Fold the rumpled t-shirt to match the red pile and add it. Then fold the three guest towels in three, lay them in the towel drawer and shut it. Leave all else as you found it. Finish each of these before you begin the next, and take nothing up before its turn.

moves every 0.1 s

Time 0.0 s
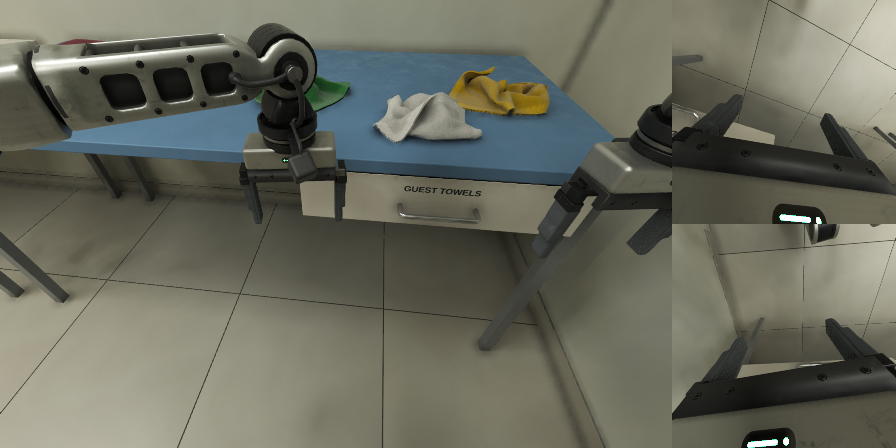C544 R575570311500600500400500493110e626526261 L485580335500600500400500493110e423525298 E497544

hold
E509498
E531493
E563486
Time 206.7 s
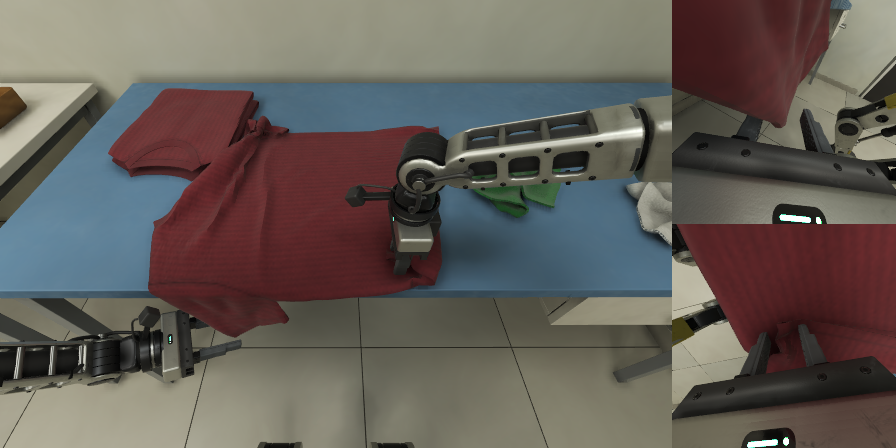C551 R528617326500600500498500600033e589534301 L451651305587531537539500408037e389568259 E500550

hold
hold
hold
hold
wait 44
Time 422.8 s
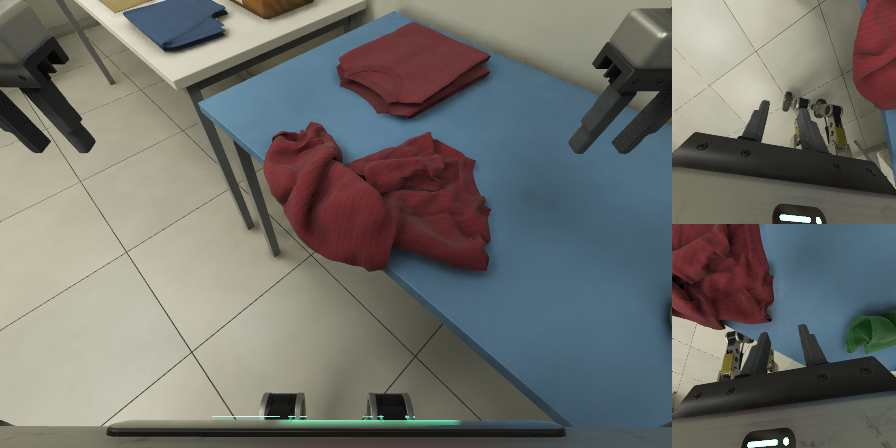C557 R575561317500600500600500502040e624511264 L425559312500600500600500502040e379507257 E500556

B500500504
B500500516
B500500533
L499501499 B500500549
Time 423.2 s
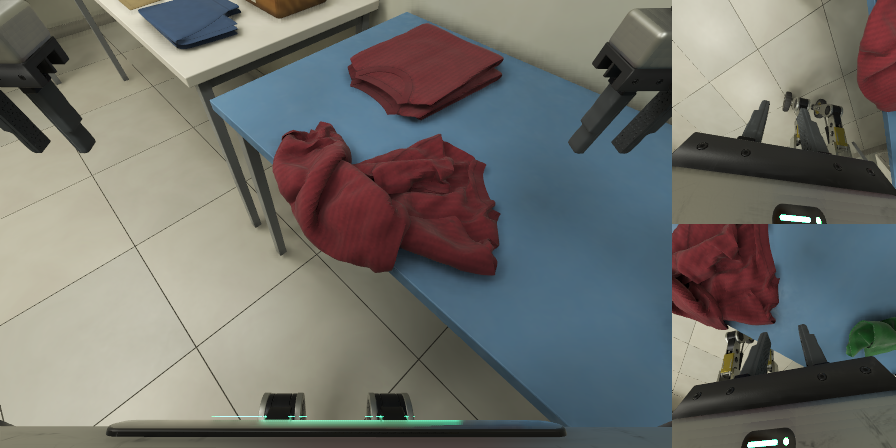C557 R575561317500600500600500502040e623511264 L425559312499600500600501502040e379507257 E500556

R499500500 B500500559
L499500499 B500500563
B500500562
R500500500 B500500556
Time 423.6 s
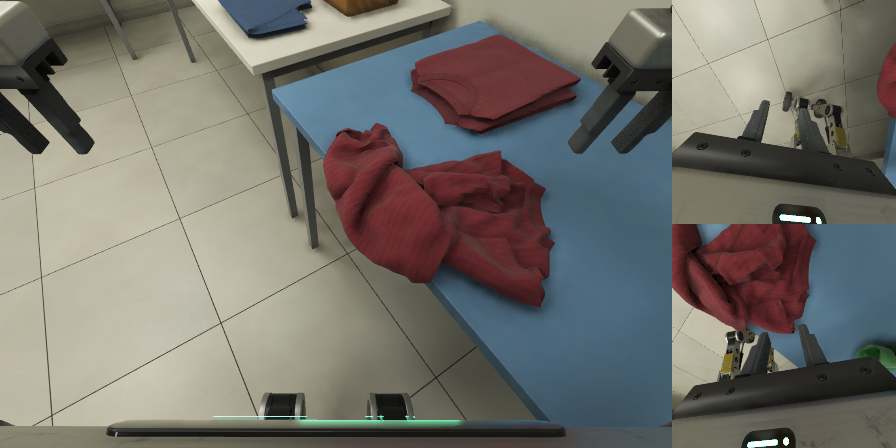C557 R575561317500600500600500502040e623511267 L425559312500600500600500502040e378507254 E500556

B500500545
B500500530
L501500501 B501500513
R501500500 B508500501
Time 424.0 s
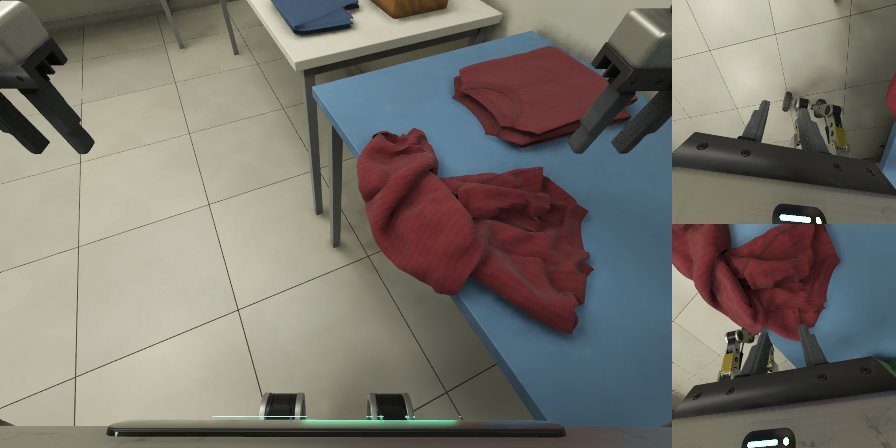C557 R575561317500600500600500502040e624511264 L425559312500600500600500502040e379507257 E500556

L501500501 B521500498
R501501501 B536500499
B547500500
B553500501
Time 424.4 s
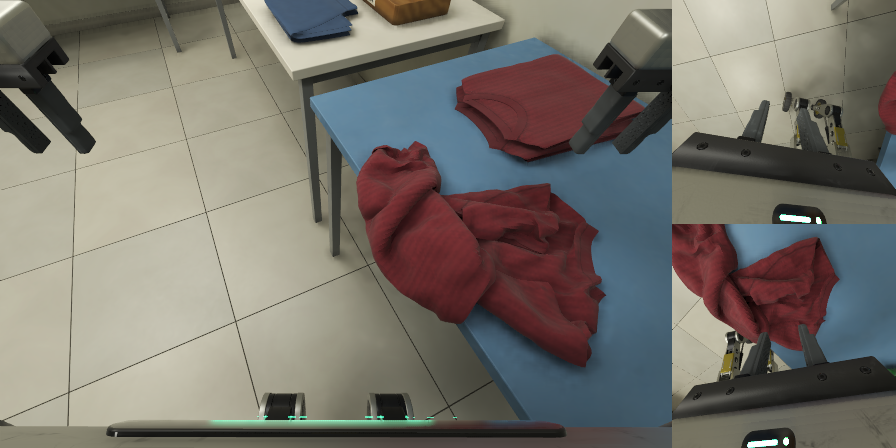C557 R575561317500600500600500502040e624511264 L425559312500600500600500502040e379507257 E500556

B552500501
B545500500
B533500500
B517500500
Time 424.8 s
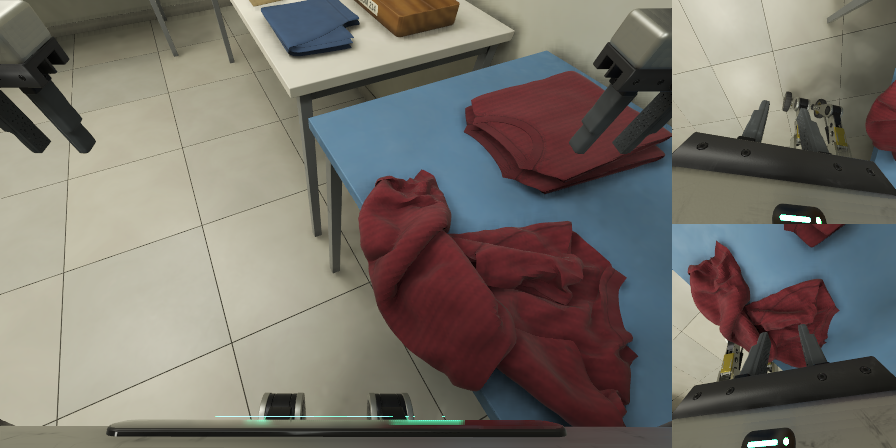C557 R575561317500600500600500502040e624511263 L425559312500600500600500502040e379507257 E500556

B504500498
B498500492
B498500484
B500500475
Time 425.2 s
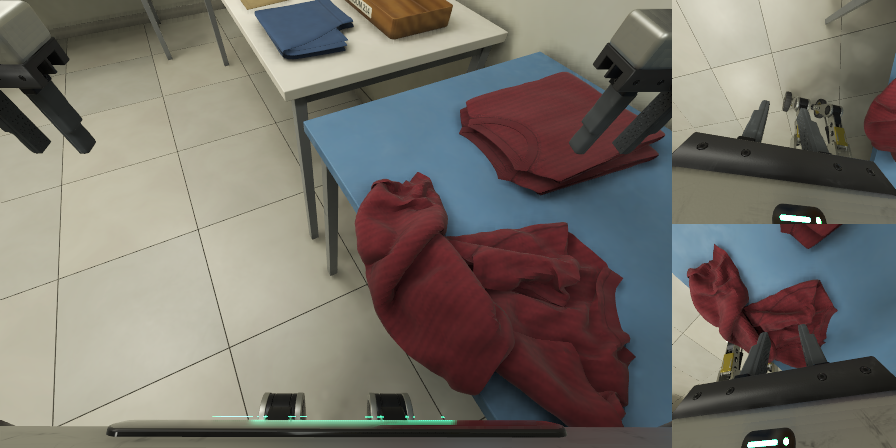C557 R575561317500600500600500502040e624511264 L425559312500600500600500502040e379507257 E500556

L501500501 B501500466
B501500459
B500500452
R501500500 B500500445
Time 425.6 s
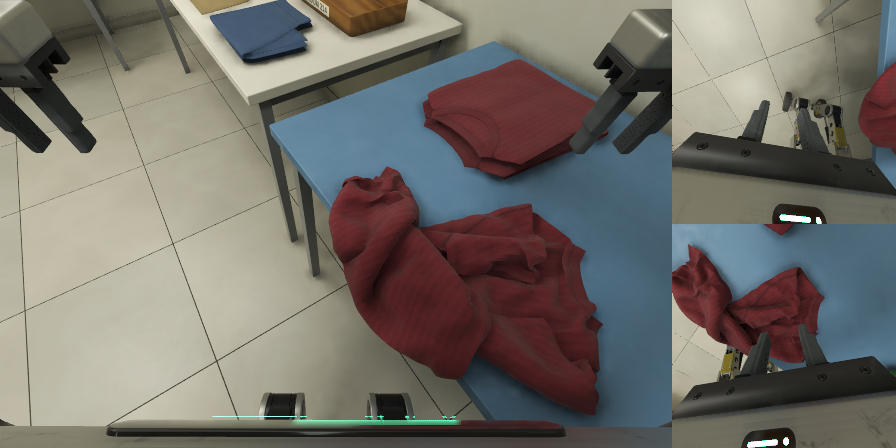C557 R575561317500600500600500502040e624511264 L425559312500600500600500502040e379507257 E500556

B500500439
R501500500500501500500 L501500501 B500500434
R500500499 B500500429
R500500499 B500500425
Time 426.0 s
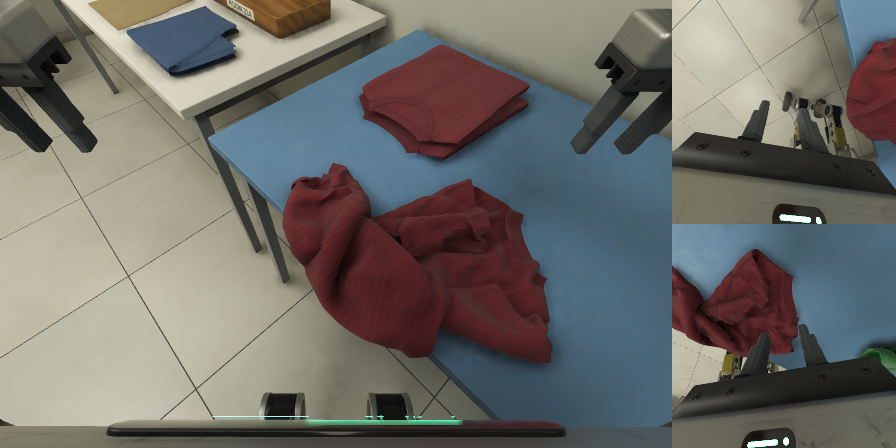C557 R576561317500600500600500501040e624511264 L426559313500600500600500502040e379507258 E500556

B500500423
B500500422
B500500421
B500500420
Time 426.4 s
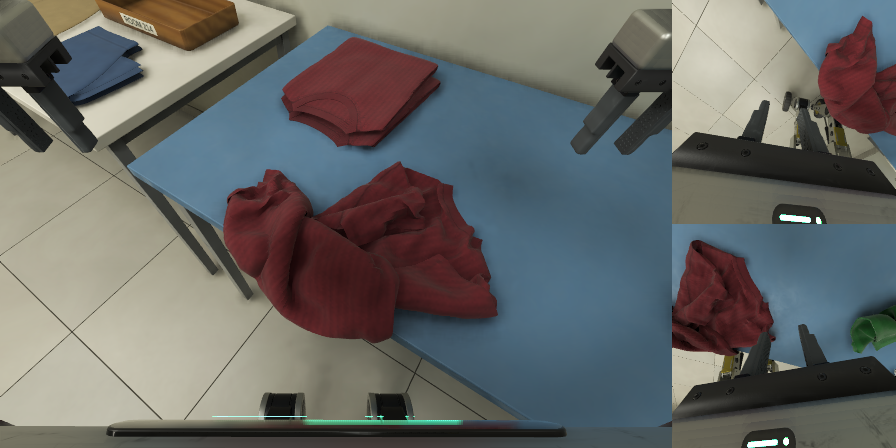C557 R576561317500600500600500501040e624512264 L426559313500600500600500502040e379507258 E500556

B500500421
B500500423
B500500427
B500500431
